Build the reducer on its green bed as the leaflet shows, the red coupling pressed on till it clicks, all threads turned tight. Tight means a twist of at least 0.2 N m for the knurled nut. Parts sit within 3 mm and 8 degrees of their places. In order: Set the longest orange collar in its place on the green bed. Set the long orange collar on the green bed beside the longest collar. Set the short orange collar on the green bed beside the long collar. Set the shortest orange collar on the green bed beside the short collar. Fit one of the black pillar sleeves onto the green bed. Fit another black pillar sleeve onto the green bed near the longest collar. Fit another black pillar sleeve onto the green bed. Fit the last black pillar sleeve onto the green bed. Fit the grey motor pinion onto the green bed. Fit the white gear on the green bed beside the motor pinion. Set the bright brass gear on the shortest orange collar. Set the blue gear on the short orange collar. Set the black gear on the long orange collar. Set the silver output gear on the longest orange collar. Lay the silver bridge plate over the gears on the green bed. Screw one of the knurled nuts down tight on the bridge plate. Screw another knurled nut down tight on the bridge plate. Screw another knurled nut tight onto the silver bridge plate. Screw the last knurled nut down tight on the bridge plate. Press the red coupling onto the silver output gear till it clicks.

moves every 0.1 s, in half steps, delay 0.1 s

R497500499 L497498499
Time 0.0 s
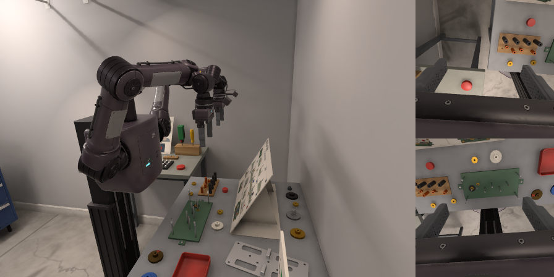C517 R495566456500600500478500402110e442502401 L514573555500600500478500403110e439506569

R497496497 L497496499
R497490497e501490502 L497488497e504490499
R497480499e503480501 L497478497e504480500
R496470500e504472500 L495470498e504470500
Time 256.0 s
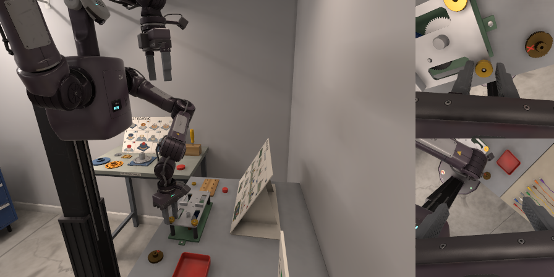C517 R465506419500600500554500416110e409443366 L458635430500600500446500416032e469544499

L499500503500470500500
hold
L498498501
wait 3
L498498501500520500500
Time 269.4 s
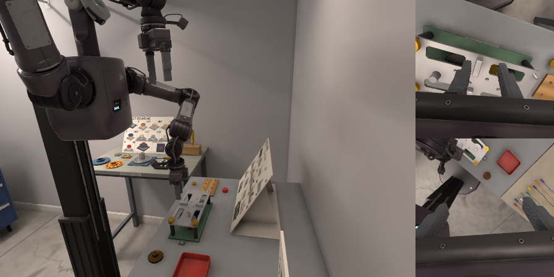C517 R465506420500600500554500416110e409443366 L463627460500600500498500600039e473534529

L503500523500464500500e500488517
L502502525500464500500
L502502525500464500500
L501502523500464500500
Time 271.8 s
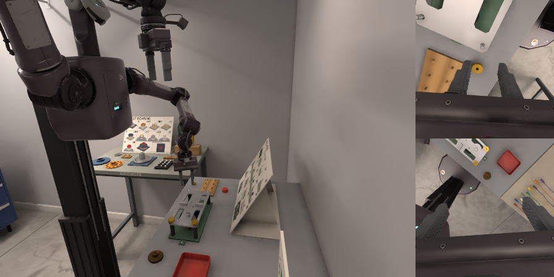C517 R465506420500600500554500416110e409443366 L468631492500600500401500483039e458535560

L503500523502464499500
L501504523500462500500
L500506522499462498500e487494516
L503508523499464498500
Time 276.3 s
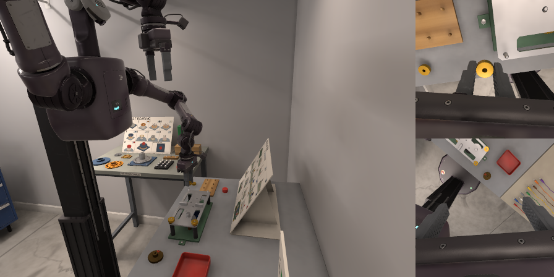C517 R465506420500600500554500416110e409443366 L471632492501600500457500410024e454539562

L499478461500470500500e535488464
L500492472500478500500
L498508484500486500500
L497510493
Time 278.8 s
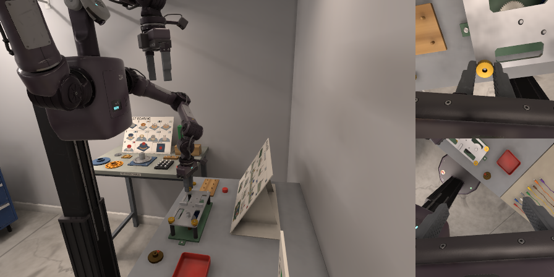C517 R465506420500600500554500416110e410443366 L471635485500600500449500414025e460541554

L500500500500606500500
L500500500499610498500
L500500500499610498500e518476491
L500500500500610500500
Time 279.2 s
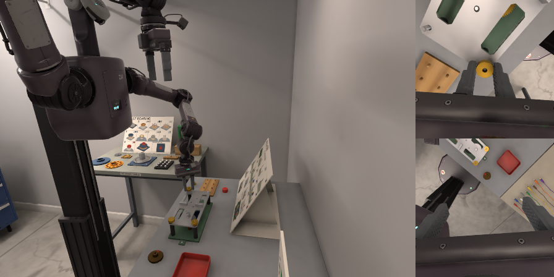C517 R465506420500600500554500416110e410443366 L471635485500600500403500478025e462537553

L500500500500610500500
L500500500500610500500
L500500500500608500500e518474486
L500500500500608500500
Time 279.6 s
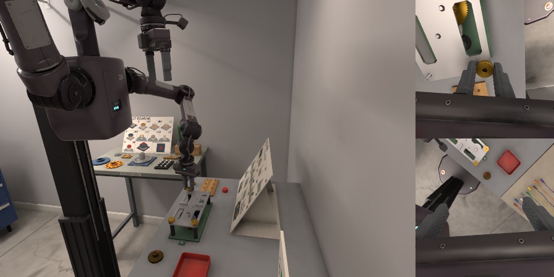C517 R465506420500600500554500416110e410443366 L471635485500600500418500557025e466532551

L500500500500610500500
L500500500500610500500e517474482
L500500500500610500500
L498500501500610500500
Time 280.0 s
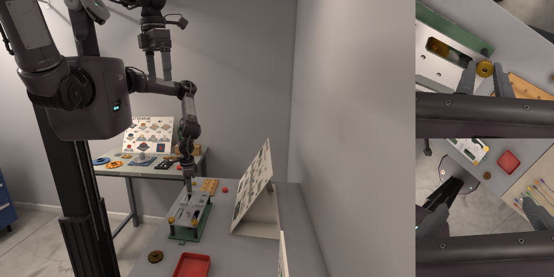C517 R465506420500600500554500416110e410443366 L471635485500600500477500597025e470526547

L498500501500610500500e517470478
L498500501500608500500
L498500501500608500500e505492491
L498500501500610500500e499504503
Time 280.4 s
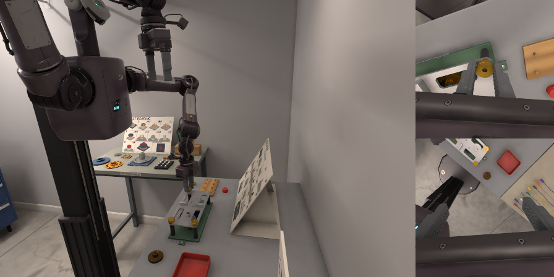C517 R465506420500600500554500416110e410443366 L471635485500600500565500576025e473520543

L498500501500610500500e501500497
L498500501500610500500e500502500
L498500501500610500500
L498500501500608500500e501498497
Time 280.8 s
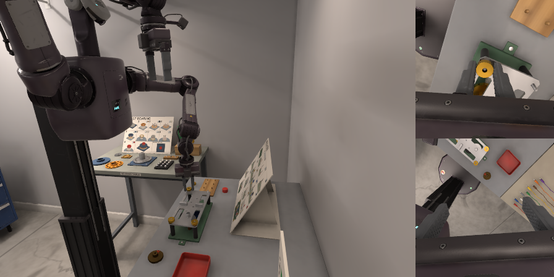C517 R465506420500600500554500416110e409443366 L471635485500600500600499502025e473520543

L498500501500608500500
L499500503501604502510
L501500502501582502507
L501500502500548500500
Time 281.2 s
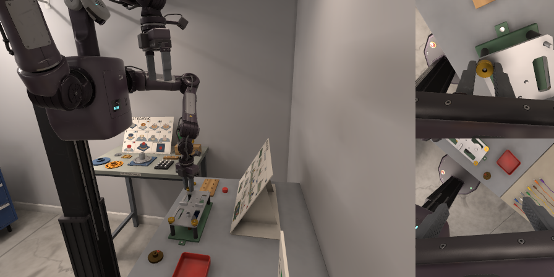C517 R465506420500600500554500416110e410443366 L471635485500600500572500431025e474517541

L501500502500504500500
L500500500500464500500
L496500501500428500500
L496500500500402500500
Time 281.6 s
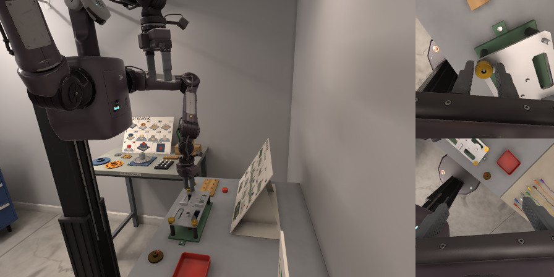C517 R465506420500600500554500416110e410443366 L471635485500600500577500436032e474517541

L498498501500392500500
L497498499500392500500
L498500501501392497500
L498500501502390499500
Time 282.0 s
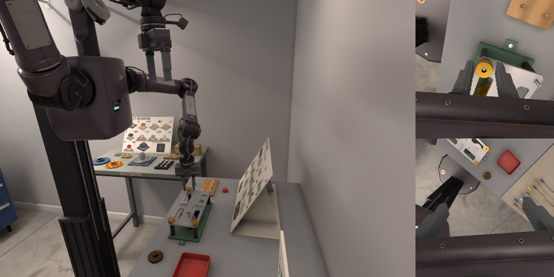C517 R465506420500600500554500416110e409443366 L471635485500600500599500512032e471523546

L498500501500390500500
L497500499500392500500
L497498499499392498500
L497498499499390498500e488520507
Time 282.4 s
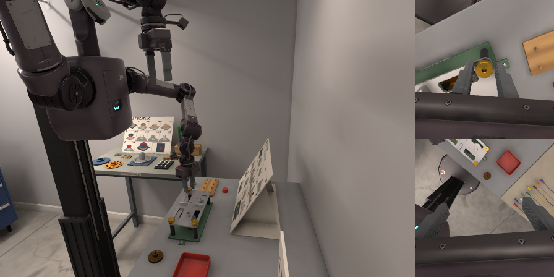C517 R465506420500600500554500416110e409443366 L471635485500600500558500581032e467529549

L496500501502390499500
L498500501500392500500
L497498499500392500500
L498498501500390500500
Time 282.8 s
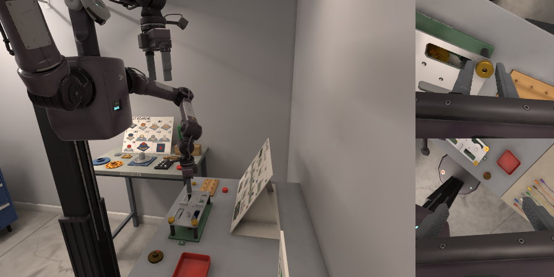C517 R465506420500600500554500416110e409443366 L471635485500600500478500598032e464534552

L498500501500390500500
L498500501502390499500e492516501
L497500499502392499500
L499498498500392500500
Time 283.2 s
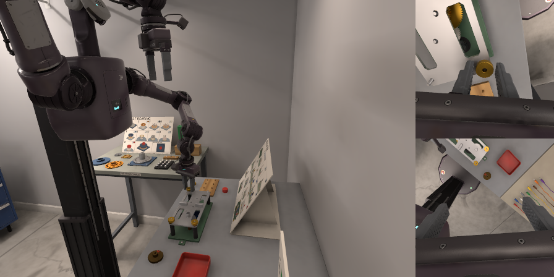C517 R465506420500600500554500416110e409443366 L471635485500600500413500549032e461539553

L497498499500390500500
L498500501500390500500
L498500501500390500500
L498498501500392500500e489514500
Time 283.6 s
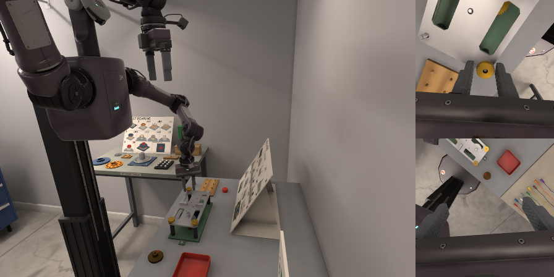C517 R465506420500600500554500416110e409443366 L471635485500600500402500478032e457544554

L497498499502392499500e503498497
L497500499502390499500
L499500498499390498500e494508500
L496500501500396500487
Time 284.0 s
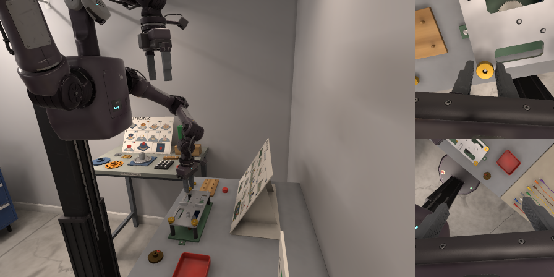C517 R465506420500600500554500416110e410443366 L471635485500600500460500408032e456546554

L498498501500418500500
L497498499500442500500
L498498501500470500500
hold
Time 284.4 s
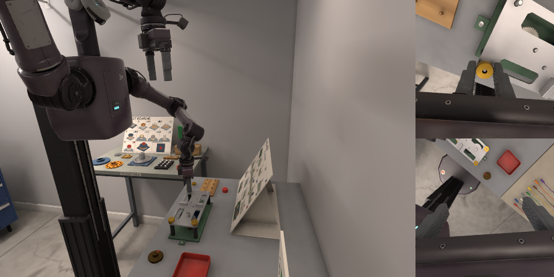C517 R465506420500600500554500416110e410443366 L471635485500600500512500401025e454548554

hold
L497498499500500500493
L497498499500500500504
hold
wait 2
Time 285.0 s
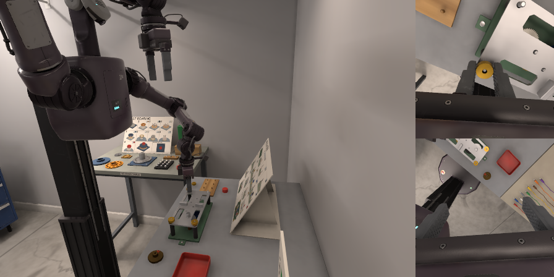C517 R465506420500600500554500416110e410443366 L471635485500600500516500401025e454548554

L497498499500520500500
L497498499500546500500
L498498501500574500500
L498498501500596500500e516480498
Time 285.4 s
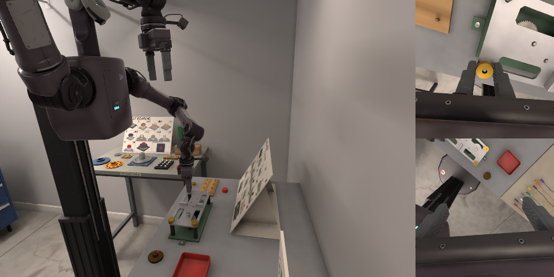C517 R465506420500600500554500416110e409443366 L471635485500600500499500400025e454548554

L498498501500606500500
L498500501500610500500
L498500501500610500500
L498500501500610500500e519478494
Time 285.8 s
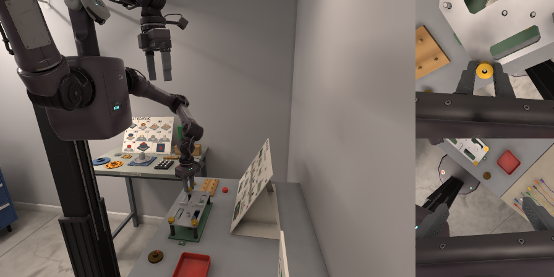C517 R465506420500600500554500416110e410443366 L471635484500600500422500438025e457544554

L498500501500608500500
L499500503500608500500
L499500503500610500500
L499500503500610500500
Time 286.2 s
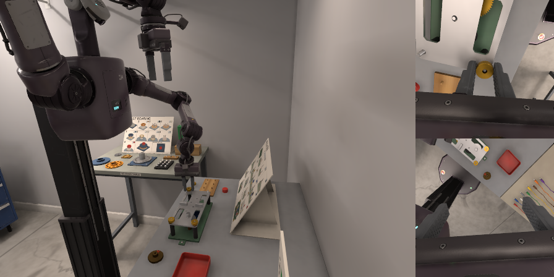C517 R465506420500600500554500416110e410443366 L471635484500600500400500505025e461539553

L499500503500610500500e519476488
L501500502500610500500
L501500502500608500500
L501500502502608499500
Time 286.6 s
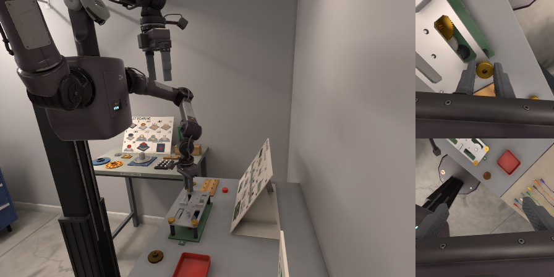C517 R465506420500600500554500416110e410443366 L471635485500600500446500584025e464535552

L501500502502610499500
L501500502500610500500e519472484
L500500500500608500500
L502500499500608500500
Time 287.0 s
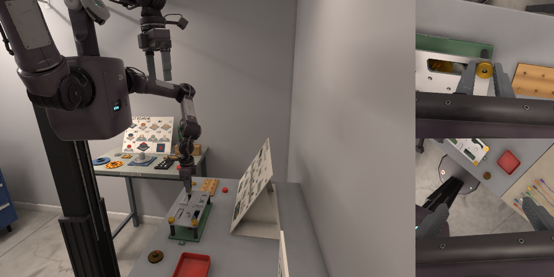C517 R465506420500600500554500416110e410443366 L471635485500600500516500599025e467530549

L502500499500610500500
L502500499500610500500
L502500499500610500500
L500500500500608500500e517470478
